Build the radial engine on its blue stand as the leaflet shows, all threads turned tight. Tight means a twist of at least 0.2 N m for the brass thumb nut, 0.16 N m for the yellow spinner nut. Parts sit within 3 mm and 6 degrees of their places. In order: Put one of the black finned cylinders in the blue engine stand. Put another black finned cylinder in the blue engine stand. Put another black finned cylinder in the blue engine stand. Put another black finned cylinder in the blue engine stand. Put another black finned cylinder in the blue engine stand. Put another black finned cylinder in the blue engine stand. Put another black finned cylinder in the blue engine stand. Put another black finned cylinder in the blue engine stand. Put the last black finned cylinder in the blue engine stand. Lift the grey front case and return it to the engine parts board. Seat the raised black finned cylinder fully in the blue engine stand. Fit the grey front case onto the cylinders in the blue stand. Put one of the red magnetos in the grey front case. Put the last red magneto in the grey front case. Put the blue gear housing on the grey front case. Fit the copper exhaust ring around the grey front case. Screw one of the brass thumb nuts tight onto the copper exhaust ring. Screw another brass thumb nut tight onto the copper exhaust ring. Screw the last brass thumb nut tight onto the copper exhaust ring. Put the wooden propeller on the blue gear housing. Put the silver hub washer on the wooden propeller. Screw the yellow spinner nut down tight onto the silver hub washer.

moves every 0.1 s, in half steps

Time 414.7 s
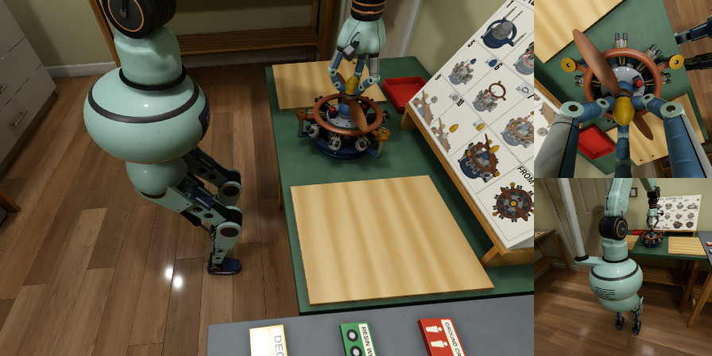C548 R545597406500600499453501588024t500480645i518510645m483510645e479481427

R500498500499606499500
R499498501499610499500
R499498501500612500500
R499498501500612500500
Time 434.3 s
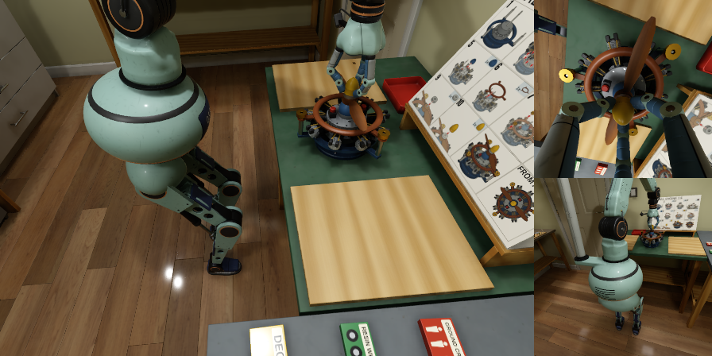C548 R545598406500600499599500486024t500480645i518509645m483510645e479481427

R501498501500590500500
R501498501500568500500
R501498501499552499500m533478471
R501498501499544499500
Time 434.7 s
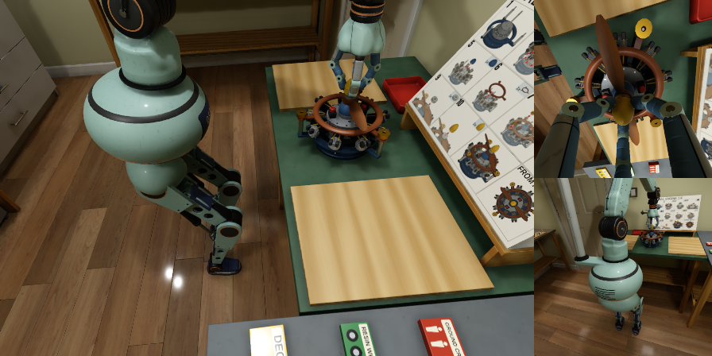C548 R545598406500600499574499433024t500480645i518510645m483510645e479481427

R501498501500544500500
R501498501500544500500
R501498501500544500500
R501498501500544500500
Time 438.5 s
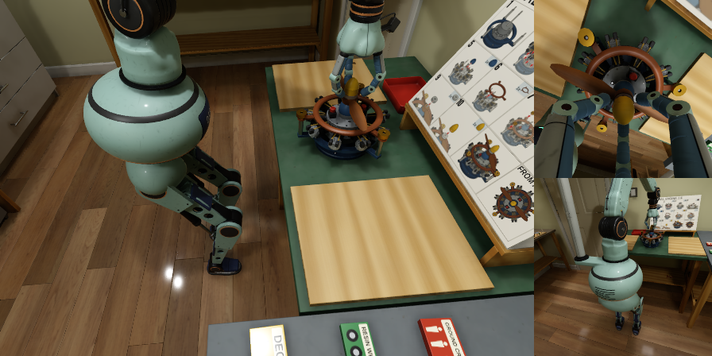C548 R545598406500600499504499400043t500471646i526515646m475515646e479481427

Rt500512500i490494500
Rt500503499i496497499m504498499
Rt500513493i483490490m516491491
R501500499t500524486i470482478m529483480
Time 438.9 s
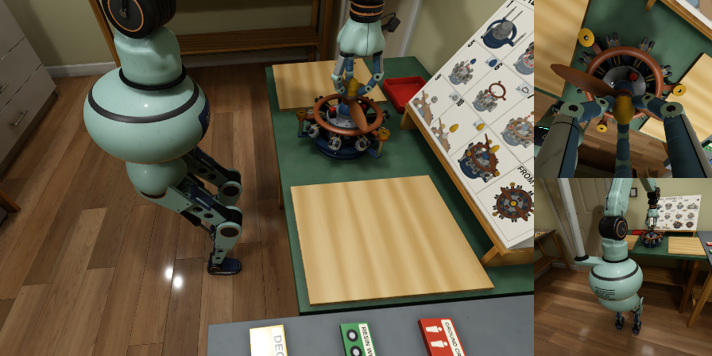C548 R545598406500600499504499400027t500479646i519511646m482511646e479481427

Rt500523487i471484480m526484482
Rt500522488i473485482m525485483
Rt500525486i469483479m528483480
R500498500500510500500t500528483i466481474m531481475
R500498500500520500500t500530481i463479470m534479472
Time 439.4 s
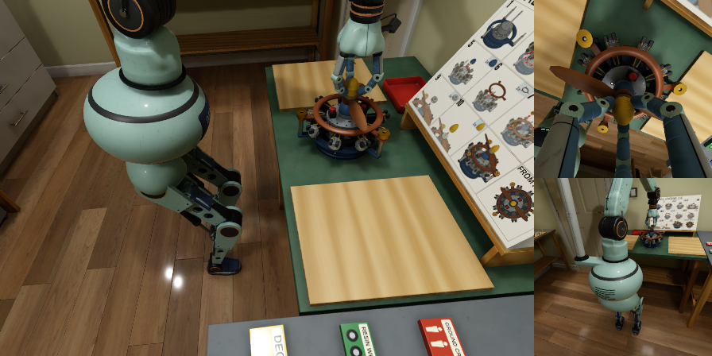C548 R545598406500600499502499400024t500480645i519510645m483511645e479481427

R500498500500522500500
R501496499500522500500i462481470
R503496500500518500500
R503496500500514500500m530476473
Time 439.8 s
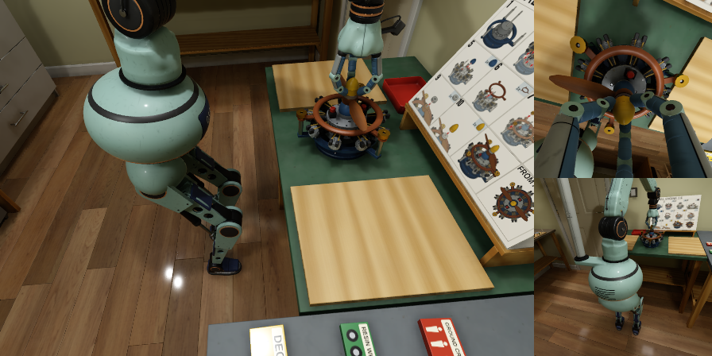C548 R545598406500600500487500401024t500480645i520507645m486512644e479481427

R500500500500496500500i460484469
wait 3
Rm530475473
Rt500519490i473488484m520485486
Rt500503498i495498498m504497498
Rt500498500i501501500m499501500
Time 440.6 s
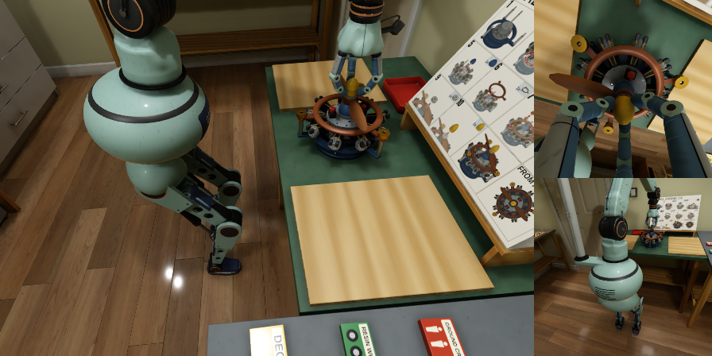C548 R545598406500600500489500401026t500479645i521509646m485512645e479481427

Rt500496500i503502500m497502500
Rt500493500i505504500m493503500
R500500500t500491501i505505500m490503501
Rt500494501i504505501
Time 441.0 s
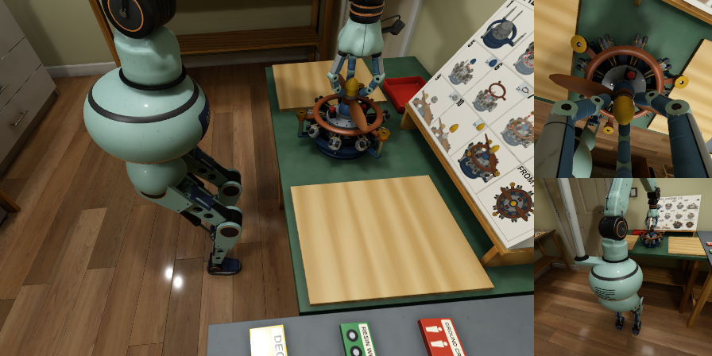C548 R545598406500600500489500401041t500471646i526513646m477515645e479481427

Ri502503501
Rm498500501
Ri500501500
hold
R500498500
hold
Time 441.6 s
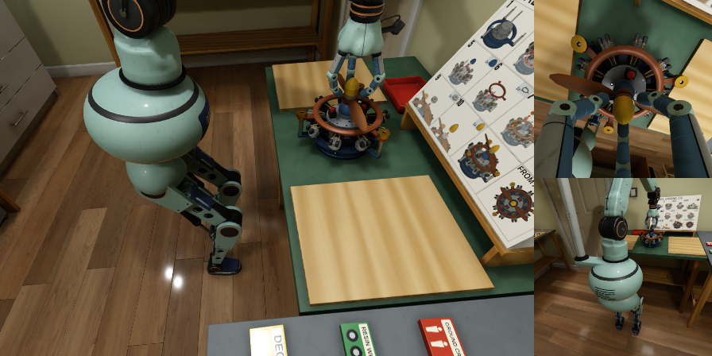C548 R545598406500600500489500401046t500469646i527515646m474516646e479481427

hold
hold
R500490500t500490500i508505500m491505500
R500476500t500488500i510506500m489506500
R497456500
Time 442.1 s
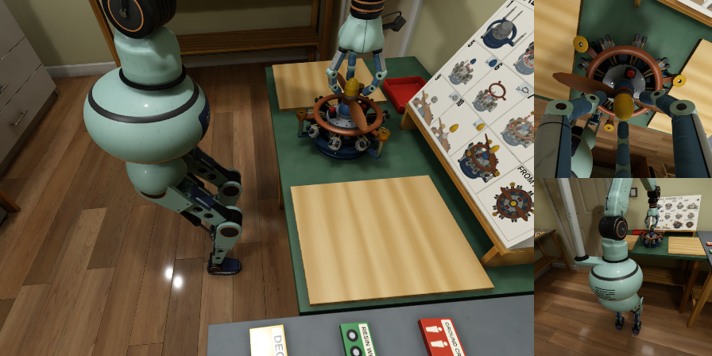C548 R545595406500600500489500401059t500462646i532519647m468519647e478480428

R492436503t500495500
R478422507
R461418510
R448426512
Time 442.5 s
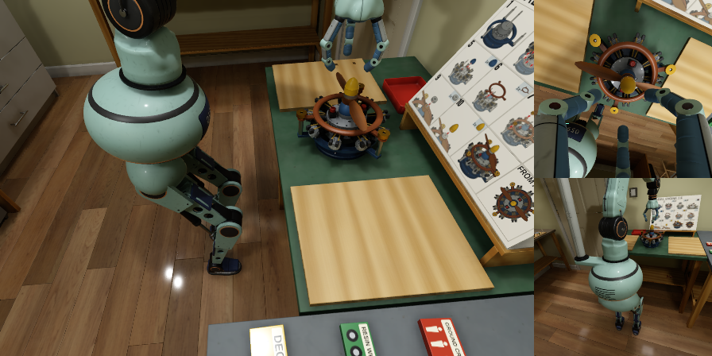C548 R540579407500600500489500401070t500457646i537521647m463522647e467474431

R445440515
R457458512
R473476505
R490488502
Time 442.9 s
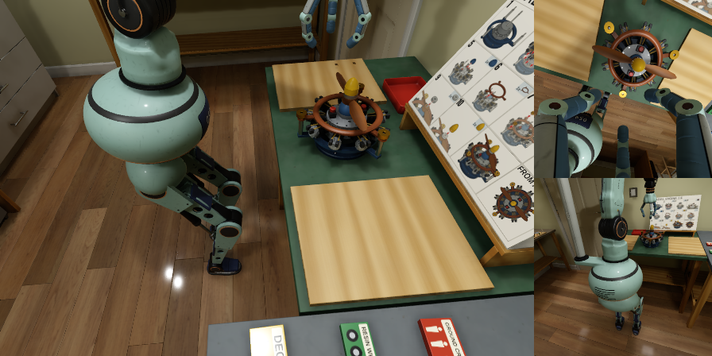C548 R531570410500600500489500401070t500457646i537521647m463522647e455470434

R497496500
hold
R500502500
hold
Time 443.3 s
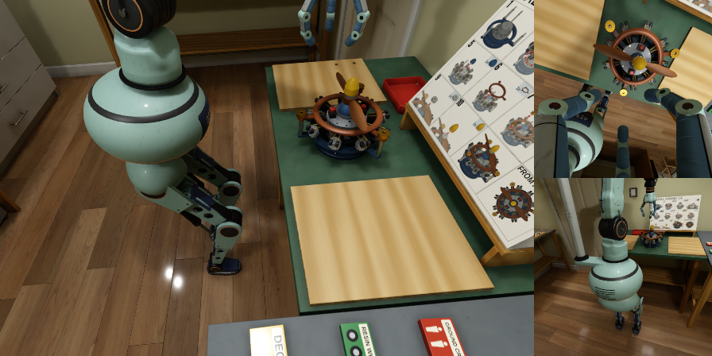C548 R530569410500600500489500401070t500457646i537521647m463522647e455469434

hold
hold
hold
hold
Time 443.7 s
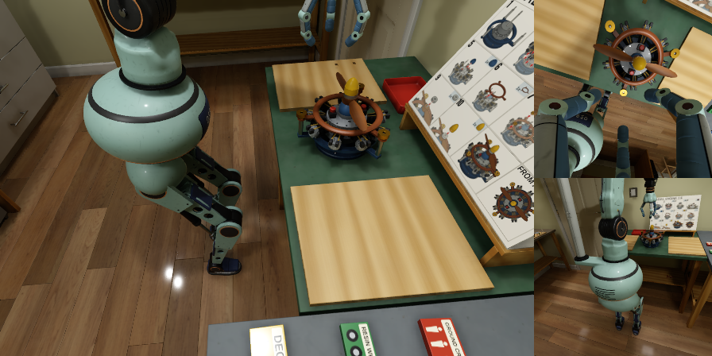C548 R530569410500600500489500401070t500457646i537521647m463522647e455469434

hold
hold
hold
hold
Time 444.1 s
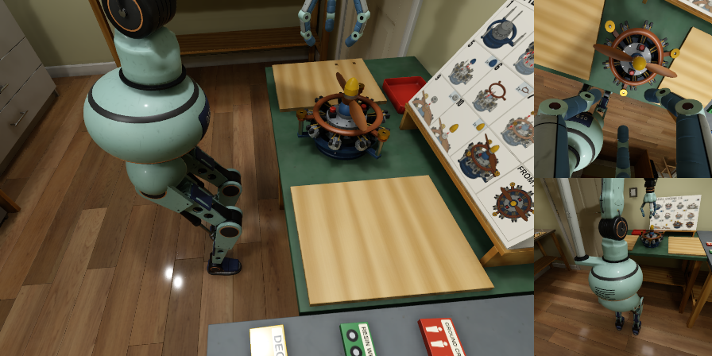C548 R530569410500600500489500401070t500457646i537521647m463522647e455469434

done
